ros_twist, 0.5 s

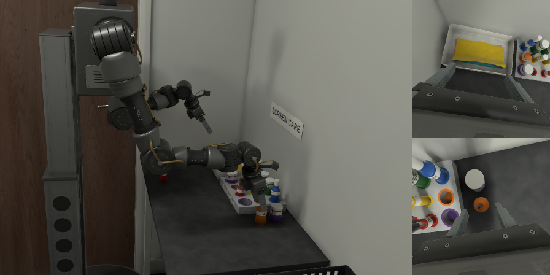R 590 -229 89, 34 4 -94, 11 -99 0, 60. L 484 278 206, 57 0 -82, 0 -100 0, 110. Base. Camera 99 -1439 797, 21 92 -34, 98 -19 7

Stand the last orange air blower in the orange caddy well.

right_twist: {linear: {x: 0.019, y: 0.002, z: -0.059}, angular: {x: 0.00, y: 0.00, z: 0.00}}
right_gripper: {position: 0.060}
left_twist: {linear: {x: 0.000, y: 0.000, z: 0.000}, angular: {x: 0.00, y: 0.00, z: 0.00}}
left_gripper: {position: 0.110}
cmd_vel: {linear: {x: 0.000, y: 0.000}, angular: {z: 0.000}}
